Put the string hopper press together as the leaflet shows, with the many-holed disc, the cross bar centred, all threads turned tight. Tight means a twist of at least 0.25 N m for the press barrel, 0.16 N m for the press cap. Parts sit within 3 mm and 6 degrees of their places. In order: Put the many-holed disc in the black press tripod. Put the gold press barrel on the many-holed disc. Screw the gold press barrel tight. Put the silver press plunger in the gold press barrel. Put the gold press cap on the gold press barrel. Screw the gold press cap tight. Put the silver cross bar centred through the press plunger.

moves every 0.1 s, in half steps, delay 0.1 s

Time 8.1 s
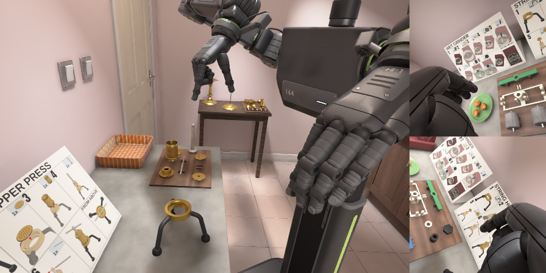C524 R506532379517598491419508442060t513489603i513588604m505537563r491534556l482533550e490486468 L534536304500600500590500543081t513510603i518411604m503410605r489410602l476412586e628508302

R527492476473480470500e466614504
R516488479469482469500e471628511
R502486486466486469500e478638515
R484488496463492469500e488644522 Le497494500
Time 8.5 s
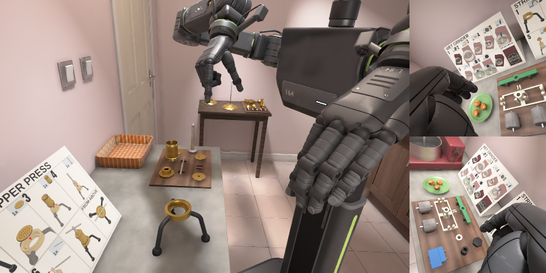C524 R510531375533592480427511432060t513489603i513588604m505537563r491534556l482533550e485500469 L534536304500600500590500543081t513510603i518411604m503410605r489410602l476412586e628508302

R464490507462498470500e500650533
R443498521461506472500e514654540
R422508534462512473500e528654550
R405524554464520475500e543652556
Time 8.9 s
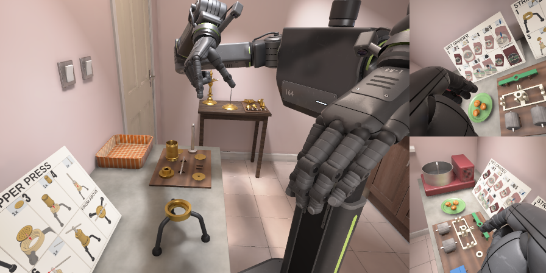C524 R504529375547579462430508430060t513489603i513588604m505537563r491534556l482533550e484525473 L534536304500600500590500543081t513510603i518411604m503410605r489410602l476412586e628507302

R390542573469528477500e559648565
R378562594474536481500e574638573
R375582616481542485500e587626580
R376600641490546488500e600612586
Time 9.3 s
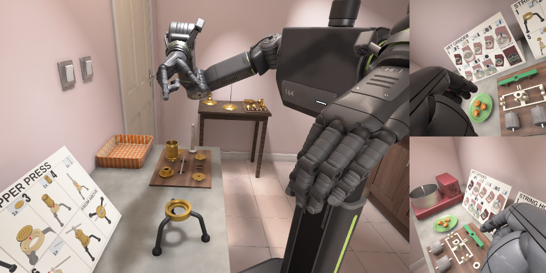C524 R483537388548563439418506443060t513489603i513588604m505537563r491534556l482533550e497554487 L534536304500600500590500543081t513510603i518411604m503410605r489410602l476412586e629507302

R385616663498550490500e610596590
R398626686507552493500e617576594
R415632705515552498500e622558595
R434630719524550500500e623536597
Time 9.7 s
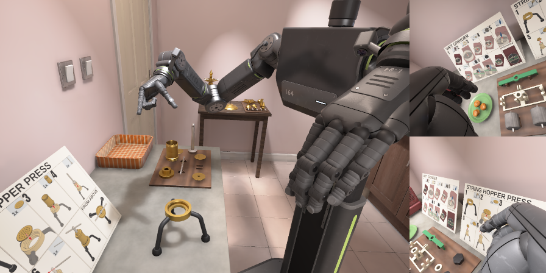C524 R466554412534560428407511465060t513489603i513588604m505537563r491534556l482533550e511566499 L534536304500600500590500543081t513510603i518411604m503410605r489410602l476412586e629507302

R456624731533546500500e622518595
R476612736540544501500e617498591
R493594738544540502500e613484587
R509574733548534504500e604468582
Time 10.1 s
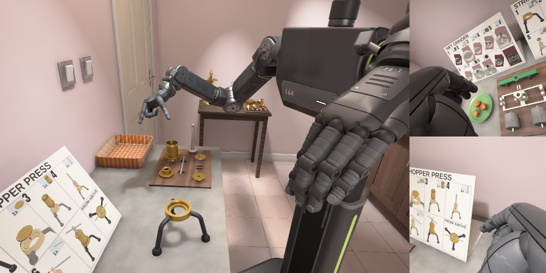C524 R457577456513575435401514496060t513489603i513588604m505537563r491534556l482533550e536570519 L534536305500600500590500543081t513510603i518411604m503410605r489410602l476412586e628507302

R521554726551530503500e595458577
R529534714552524502500e585448570
R533516698552520502500e575442563
R533498680550516502500e563438555
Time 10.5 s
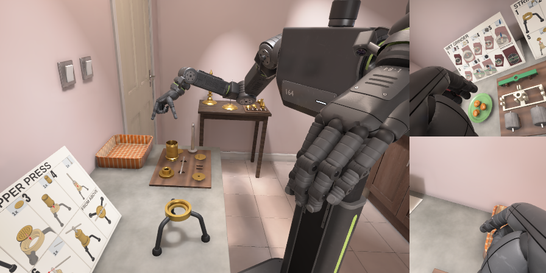C524 R460584489503589454402511513060t513489603i513588604m505537563r491534556l482533550e549565528 L534536305500600500590500543081t513510603i518411604m503410605r489410602l476412586e628507302

R534486659548512501500e556438549
R532478640545510501500e546440542
R531472620541508500500e538444535
R526470602535506500500e531448528
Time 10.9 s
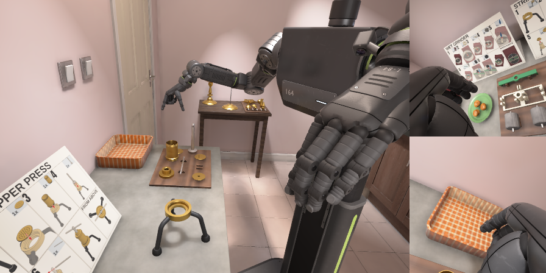C524 R465583516500598478403505523060t513489603i513588604m505537563r491534556l482533550e559556536 L534536305500600500590500543081t513510603i518411604m503410605r489410602l476412586e628507302

R520470581531502499500e522454523
R517472564525502499500e516462518
R513478548520500499500e512470514
R510484531514500499500
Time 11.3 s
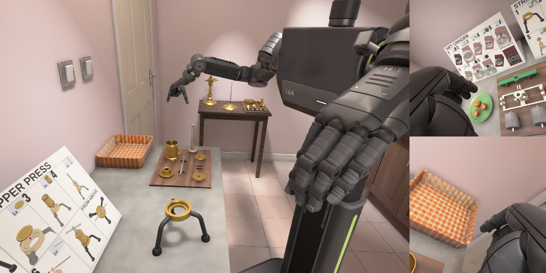C524 R468578531500600495403501525060t513489603i513588604m505537563r491534556l482533550e564548540 L534536305500600500590500543081t513510603i518411604m503410605r489410602l476412586e628507302

R506490517
hold
hold
hold
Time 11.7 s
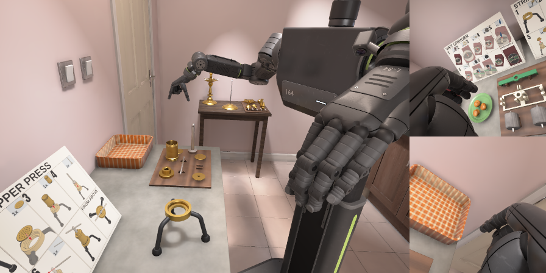C524 R469576534500600500403500525060t513489603i513588604m505537563r491534556l482533550e565545542 L534536305500600500590500543081t513510603i518411604m503410605r489410602l476412586e628507302

hold
hold
hold
R503498500
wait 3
R501528501500512500500t500505501i500494501
R501558501500526500500t500509500i500489495
R501590501500538500500t500511495i500488491
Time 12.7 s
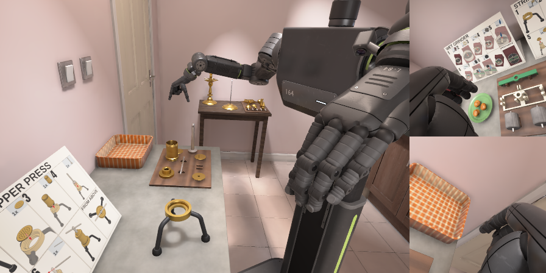C524 R469580534501600500405500531052t513494604i513581606m505537563r491534556l482533550e565547541 L534536305500600500590500543081t513510603i518411604m503410605r489410602l476412586e628507302

R503606500500544500500t500511492i500493492
R503614500501546501500t500514498i500493503m500500499r500500499l500500499e491542478
R503616500501548501500t500501498i500501499r501500500l501500500e486548474
R501616499500548503500t500503498i500498499e480554468
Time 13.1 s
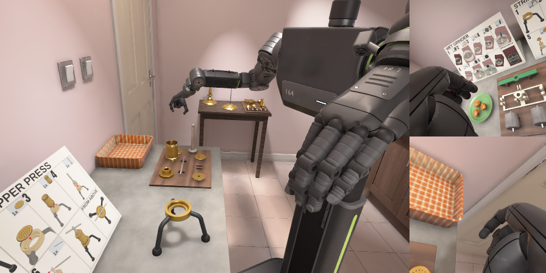C524 R469599534501600500416501554034t513508600i513572602m505537562r492534555l482533550e563553537 L534536305500600500590500543081t513510603i518411604m503410605r489410602l476412586e628507302

R503616500500550503500t501514495i502485494m500500498r500500499l500500499e477562460
R503616500500550500500t502529492i503472491m500500497r500500497l500500498e474566454
R503616500500548500500t500497499i500504500m500500501r499500500l500500501e471566446
R503614500500548500500t500488498i499510496l500500501e469566442
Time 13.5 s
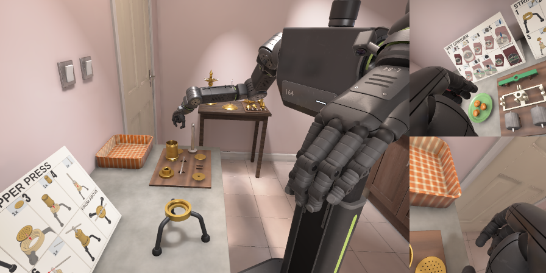C524 R469619534500600500435501576007t514525594i514553595m505537560r492534554l482533549e559564530 L534536305500600500590500543081t513510603i518411604m503410605r489410602l476412586e628507302

R501608499501544501500t499481499i498519500m500500502e468560441
R501590499501538501500t499490499i499509499m500500501r500500501
R501568499501528501500
R503540500500518500500
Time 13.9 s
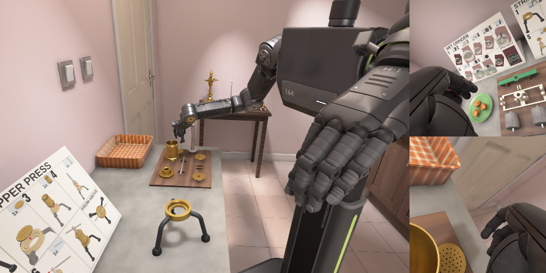C524 R469635534500600500454500589036t513506595i512573596m505537562r491533556l482533550e554573521 L534536305500600500590500543081t513510603i518411604m503410605r489410602l476412586e628507302

R503518500500508500500
hold
hold
hold
hold
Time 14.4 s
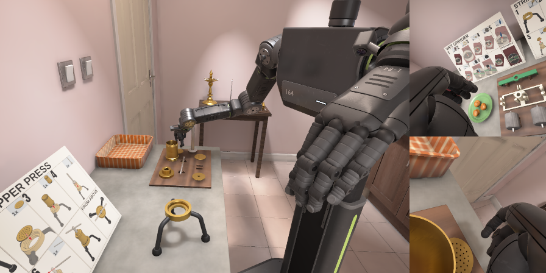C524 R469637534500600500457500590037t512505595i512573596m505537563r492533556l482533550e553574520 L534536305500600500590500543081t513510603i518411604m503410605r489410602l476412586e628507302

hold
R502498504
hold
hold
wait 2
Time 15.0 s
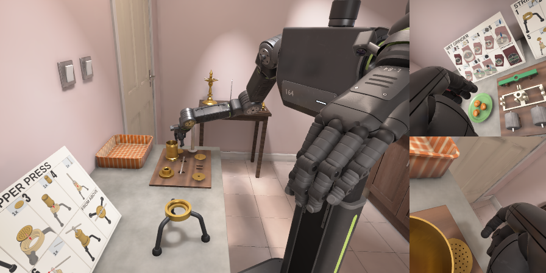C524 R469637534500600500457500590037t512505595i512573596m505537563r492533556l482533550e553574520 L534536305500600500590500543081t513510603i518411604m503410605r489410602l476412586e628507302

R496516507
R493532513
R493546513
R495546509
R497540506
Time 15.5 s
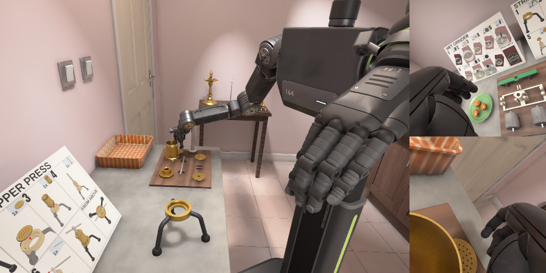C524 R468642535500600500457500590037t512505595i512573596m505537563r492533556l482533550e551575518 L534536305500600500590500543081t513510603i518411604m503410605r489410602l476412586e628507302

R500530503
R501524501
R503518500
hold
